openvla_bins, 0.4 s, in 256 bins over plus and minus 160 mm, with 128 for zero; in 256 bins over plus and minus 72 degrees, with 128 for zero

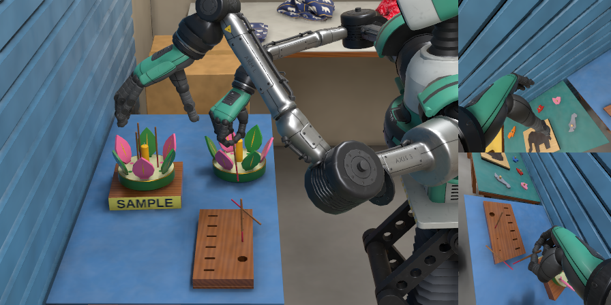R 7 -17 1809, 3 88 48, -73 35 -59, 0, tips 18 37 106, 19 52 108, 7 45 63, -10 42 56, -22 42 51. L -119 -64 1253, 1 88 47, 100 1 -3, 96, tips 15 12 123, 21 -106 124, 4 -106 125, -13 -107 122, -28 -104 102. Base. Camera 1831, -1 -89 -47

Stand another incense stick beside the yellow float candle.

120 91 209 139 133 118 0 128 128 128 128 128 128 128 128 128 128 128 128 128 128 128 128 128 128 128 128 128 255 128 128 128 128 128 128 128 128 128 128 128 128 128 128 128 128 128 128
